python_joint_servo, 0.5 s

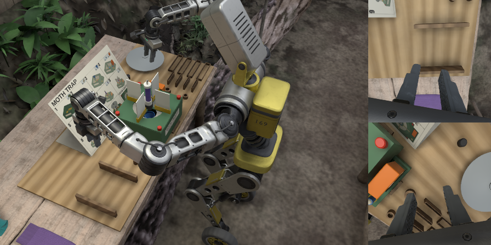R joints 114 30 -111 82 -72 79 -10, 532 -150 221, 13 4 -99, 84 -53 9, 41. L joints 123 63 -108 80 -78 104 -89, 456 420 284, 0 0 -100, -97 25 0, 29. Torso joints 348. Base. Camera -113 1003 1289, 24 -60 -76, -92 -40 3
right.servo_j([1.997, 0.527, -1.939, 1.436, -1.261, 1.370, -0.179])
right.gripper.move(0.041)
left.servo_j([2.139, 1.096, -1.880, 1.389, -1.355, 1.811, -1.546])
left.gripper.move(0.029)
torso.move(0.348)
base.move(0.000, 0.000, 0.000)

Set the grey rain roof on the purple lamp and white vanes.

right.servo_j([1.841, 0.621, -1.991, 1.248, -1.346, 1.185, -0.068])
right.gripper.move(0.046)
